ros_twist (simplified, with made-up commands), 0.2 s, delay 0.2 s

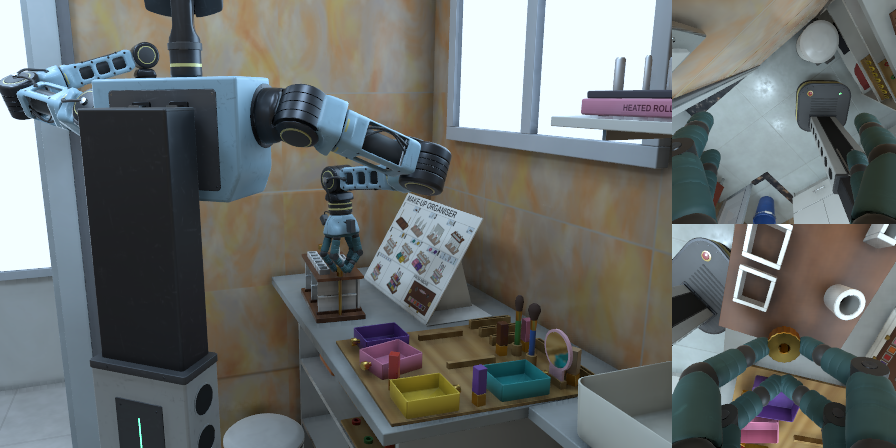R 378 -203 147, -5 -7 -100, 81 -59 0, 19, tips 18 -17 130, 19 18 130, -19 2 129, -19 -7 129. L 353 336 450, 0 0 -100, 0 -100 0, 112, tips 19 66 131, 19 -66 131, -19 -66 131, -19 66 131. Base. Camera -952 -696 568, 91 35 -21, 36 -93 -1

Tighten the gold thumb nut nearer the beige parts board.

right_twist: {linear: {x: -0.009, y: 0.008, z: 0.000}, angular: {x: 0.00, y: 0.00, z: -0.73}}
right_gripper: {position: 0.004}
right_thumb: {thumb_x: 0.000, thumb_y: 0.000, thumb_z: 0.000}
right_index: {index_x: 0.000, index_y: 0.000, index_z: 0.000}
right_middle: {middle_x: 0.000, middle_y: 0.000, middle_z: 0.000}
right_ring: {ring_x: 0.000, ring_y: 0.000, ring_z: 0.000}
left_twist: {linear: {x: 0.000, y: 0.000, z: 0.000}, angular: {x: 0.00, y: 0.00, z: 0.00}}
left_gripper: {position: 0.112}
left_thumb: {thumb_x: 0.000, thumb_y: 0.000, thumb_z: 0.000}
left_index: {index_x: 0.000, index_y: 0.000, index_z: 0.000}
left_middle: {middle_x: 0.000, middle_y: 0.000, middle_z: 0.000}
left_ring: {ring_x: 0.000, ring_y: 0.000, ring_z: 0.000}
cmd_vel: {linear: {x: 0.000, y: 0.000}, angular: {z: 0.00}}
